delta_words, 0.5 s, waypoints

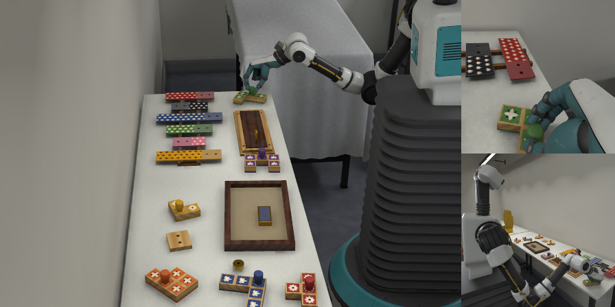R 73 983 2080, -32 88 -35, -83 -8 55, 14, tips 15 34 124, 24 63 125, 6 64 125, -10 40 61, -21 40 55. Base. Camera 1034, 0 52 86, 100 1 0

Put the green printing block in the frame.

R right 1 up 71 away 13 cw 7 close 14t501513496i499494498m500494497r500501496l500501497
